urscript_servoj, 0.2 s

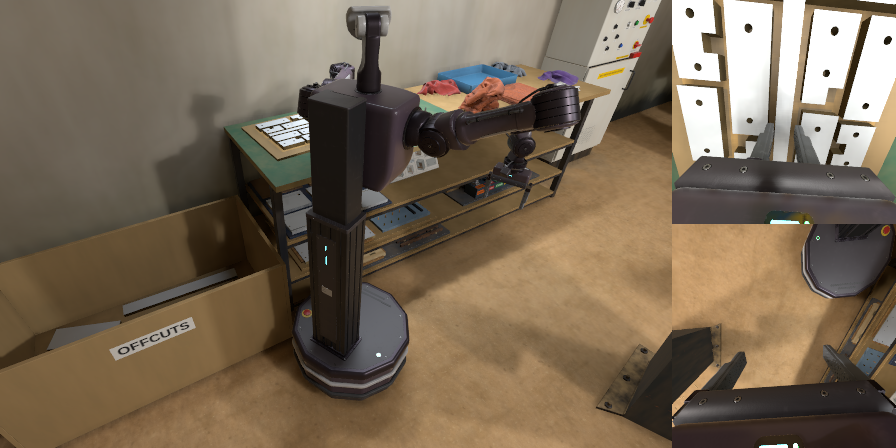R joints 15 119 -30 131 -61 13 123, 302 -412 902, 0 0 -100, 0 100 0, 110. L joints 75 22 5 15 48 -91 88, 638 516 896, 0 0 -100, -37 -93 0, 28. Torso joints 675. Base. Camera -923 -574 1635, 65 46 -61, 58 -82 0
servoj([0.2567, 2.0849, -0.5299, 2.2862, -1.0686, 0.2260, 2.1422]) # right
rq_move(0) # right
servoj([1.3018, 0.3775, 0.0878, 0.2659, 0.8338, -1.5883, 1.5435]) # left
rq_move(189) # left
set_torso([0.675])
set_base([0.000, 0.000, 0.0000])

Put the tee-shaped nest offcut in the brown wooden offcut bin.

servoj([1.2951, 0.3781, 0.0845, 0.2767, 0.8547, -1.5957, 1.5230]) # left
set_base([0.000, 0.000, 0.0001])
